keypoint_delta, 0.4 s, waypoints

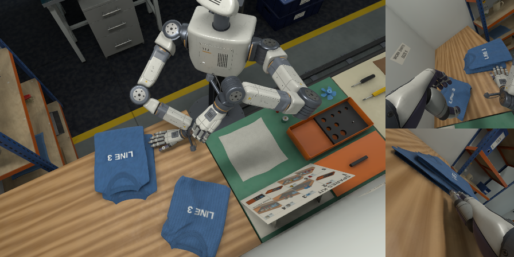R -193 1429 559, -30 95 -4, -95 -31 -11, 31, tips 56 104 74, 26 145 96, 4 155 100, -18 146 96, -40 123 85. L 8 983 455, 0 100 -1, 80 1 60, 60, tips 15 -9 124, 21 -84 126, 4 -84 125, -12 -84 122, -27 -87 110. Base. Camera 2201, -4 91 42, 100 4 0

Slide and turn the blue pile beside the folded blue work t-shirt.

R531510497503498505531513513t500500500i500487512m500473523r500489511 L499501498504500502497500497t500500500i500500500m500500500r500500500 B500500500
